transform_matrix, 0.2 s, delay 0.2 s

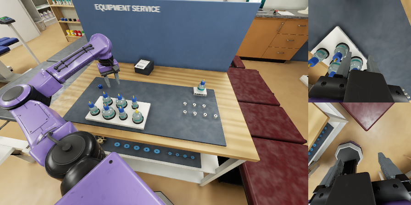R 400 -301 212, 0 0 -100, -8 -100 0, 94. L 373 580 135, 0 0 -100, 95 -32 0, 42. Base. Head 41 48. Camera 110 52 571, 51 44 -74, 65 -76 0
right matrix: 0.997 -0.075 -0.001 0.400 -0.075 -0.997 -0.003 -0.301 -0.001 0.003 -1.000 0.212; gripper: 0.094
left matrix: 0.324 0.946 -0.003 0.373 0.946 -0.324 -0.003 0.580 -0.004 -0.002 -1.000 0.135; gripper: 0.042
base: 0.000 0.000 0.000
head: 0.712 0.833

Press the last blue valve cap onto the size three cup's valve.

right matrix: 0.997 -0.075 -0.001 0.401 -0.075 -0.997 -0.003 -0.300 -0.001 0.003 -1.000 0.212
left matrix: 0.442 0.897 0.000 0.364 0.897 -0.442 0.004 0.690 0.004 -0.002 -1.000 0.110
